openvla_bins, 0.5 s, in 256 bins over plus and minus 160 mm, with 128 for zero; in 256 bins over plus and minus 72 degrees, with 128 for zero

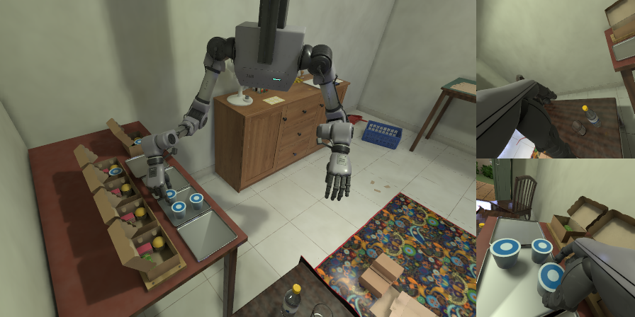R -289 153 1005, 24 81 54, -1 56 -83, 32, tips 14 14 124, 23 78 126, 5 44 67, -12 41 59, -27 38 54. L 348 113 931, -9 89 44, 24 -41 88, 96, tips 15 12 123, 26 -105 124, 5 -106 125, -16 -106 122, -40 -102 103. Base. Camera 1583, 5 -80 -59

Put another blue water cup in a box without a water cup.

101 86 110 128 128 128 44 128 128 128 128 128 128 128 128 128 128 128 128 128 128 128 128 128 128 128 128 128 255 128 128 128 128 128 128 128 128 128 128 128 128 128 128 128 128 128 128
